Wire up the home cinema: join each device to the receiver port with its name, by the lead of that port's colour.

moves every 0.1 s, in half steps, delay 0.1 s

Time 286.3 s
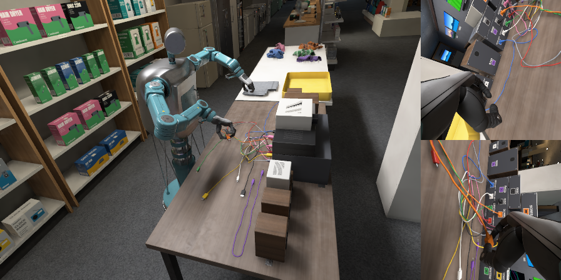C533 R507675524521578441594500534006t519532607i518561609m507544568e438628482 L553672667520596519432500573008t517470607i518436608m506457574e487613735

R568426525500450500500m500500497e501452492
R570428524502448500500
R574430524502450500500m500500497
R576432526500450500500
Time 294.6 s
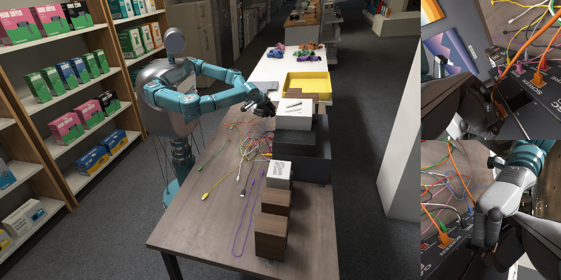C533 R567654530557579478529506596006t519532607i518561609m507545562e467615498 L562652532586534463540501592000t518465606i520448608m506456571e525634643

Lt500490496i498508495
hold
Lt501489495i500510494m500500499
hold
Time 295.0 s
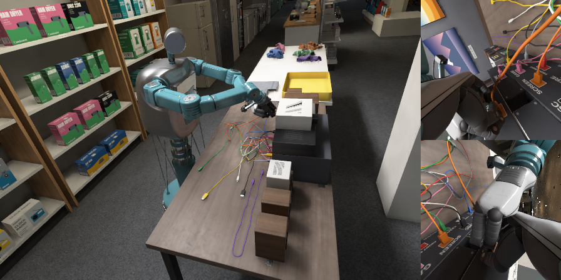C533 R568654530557579478529506596006t519532607i519561609m507545562e468615498 L562652531586534463540501592000t518465606i519448608m507457570e525634642

R506500500 L510500499t501488494i502511493
R510500497 L514500499
R512500497 L516502499t502487493i503512492m500500499
hold
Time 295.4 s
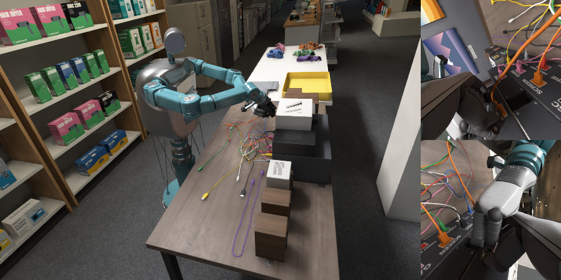C533 R568654530557579478529506596006t519532607i519561609m507545562e468615498 L563652531586534463540501592000t518465606i520448608m507456569e525634642

Lt501486492i502513491
L512502499
R510500497 Lt501485492i503514491
hold
R508500497 L510502501t501484491i503515490m500500499
